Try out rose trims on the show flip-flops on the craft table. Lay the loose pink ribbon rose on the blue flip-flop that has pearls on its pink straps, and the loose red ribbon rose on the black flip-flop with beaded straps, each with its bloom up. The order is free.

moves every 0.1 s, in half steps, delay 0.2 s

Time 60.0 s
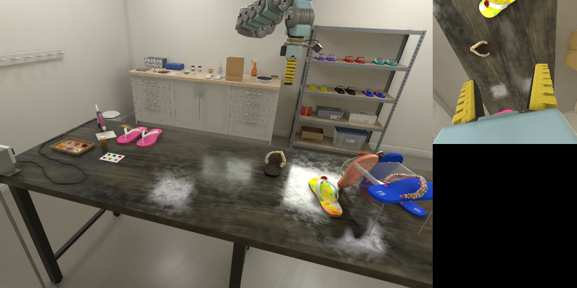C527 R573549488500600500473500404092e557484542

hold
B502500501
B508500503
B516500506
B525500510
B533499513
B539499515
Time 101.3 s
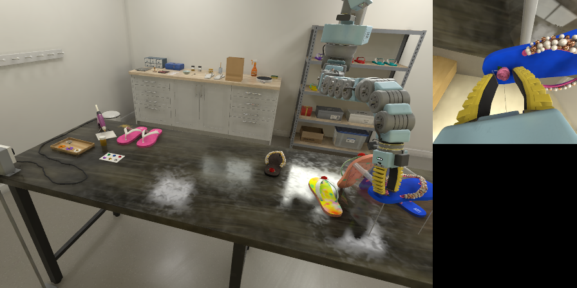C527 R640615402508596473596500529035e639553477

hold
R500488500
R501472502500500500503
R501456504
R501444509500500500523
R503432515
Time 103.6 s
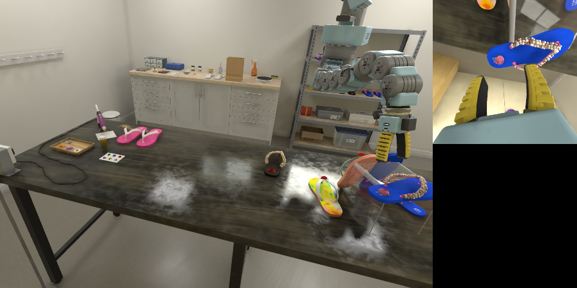C527 R642590411509596474596500530070e635541483

done
